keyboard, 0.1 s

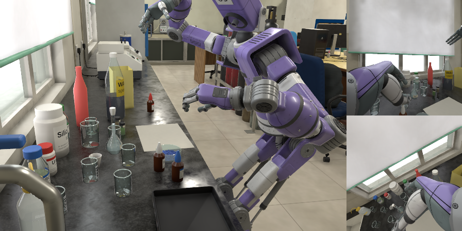R -73 36 1261, -4 57 -82, -91 32 26, 96, tips 15 -12 123, 21 106 124, 4 106 125, -13 107 122. L 72 269 899, -44 64 63, 86 49 10, 27, tips 15 -26 124, 21 -68 126, 4 -68 125, -12 -69 122. Camera 1302, 1 32 95, 100 -2 0

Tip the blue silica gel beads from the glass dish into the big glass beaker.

L> a4 f11 w10 k3 e3 j1
